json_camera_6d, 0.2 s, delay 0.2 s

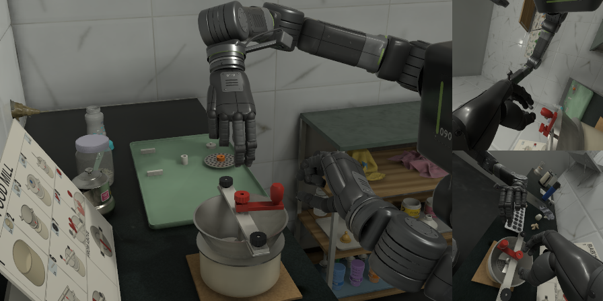R 25 4 859, 1 91 41, 11 41 -91, 33, tips 15 23 124, 24 70 125, 6 71 125, -10 40 66, -21 39 59. L 125 56 796, -62 14 77, -20 92 -32, 14, tips 16 -32 125, 24 -62 125, 6 -61 125, -10 -40 65, -21 -39 59. Base. Camera 589, -1 -91 -41
{"right": {"position": [0.025, 0.004, 0.859], "rotation": [0.994, -0.056, 0.095, 0.110, 0.410, -0.906], "gripper": 0.033, "thumb": [0.015, 0.023, 0.124], "index": [0.024, 0.070, 0.125], "middle": [0.006, 0.071, 0.125], "ring": [-0.010, 0.040, 0.066], "little": [-0.021, 0.039, 0.059]}, "left": {"position": [0.125, 0.056, 0.796], "rotation": [0.756, 0.356, 0.549, -0.200, 0.925, -0.324], "gripper": 0.014, "thumb": [0.016, -0.032, 0.125], "index": [0.024, -0.062, 0.125], "middle": [0.006, -0.061, 0.125], "ring": [-0.010, -0.040, 0.065], "little": [-0.021, -0.039, 0.059]}, "base": [0.000, 0.000, 0.000]}

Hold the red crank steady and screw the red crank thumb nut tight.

{"right": {"position": [0.021, -0.049, 0.928], "rotation": [0.999, 0.012, -0.047, -0.048, 0.414, -0.909], "gripper": 0.033, "thumb": [0.014, 0.023, 0.124], "index": [0.024, 0.071, 0.125], "middle": [0.006, 0.071, 0.125], "ring": [-0.010, 0.041, 0.065], "little": [-0.021, 0.039, 0.060]}, "left": {"position": [0.148, 0.037, 0.751], "rotation": [0.756, 0.358, 0.548, -0.202, 0.924, -0.324], "gripper": 0.014, "thumb": [0.016, -0.033, 0.125], "index": [0.024, -0.061, 0.125], "middle": [0.006, -0.061, 0.125], "ring": [-0.010, -0.040, 0.066], "little": [-0.021, -0.040, 0.060]}, "base": [0.000, 0.000, 0.000]}
